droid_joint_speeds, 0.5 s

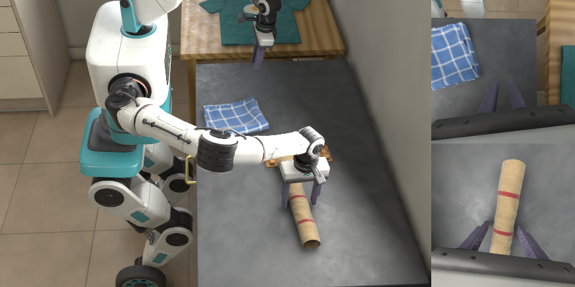R joints 103 44 -125 83 -76 67 -64, 525 -309 783, 0 0 -100, -99 -12 0, 78. L joints 107 46 -110 102 -78 90 -121, 436 259 874, -12 11 -99, -11 99 13, 26. Torso joints 287. Base. Camera 276 -1199 1962, 0 70 -72, 100 -2 -1

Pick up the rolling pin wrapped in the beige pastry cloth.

[0.00, 0.00, 0.00, 0.00, 0.00, 0.00, 0.00, 0.76, 0.00, 0.00, 0.00, 0.00, 0.00, 0.00, 0.00, 0.80, 0.000, 0.000, 0.000, 0.000]
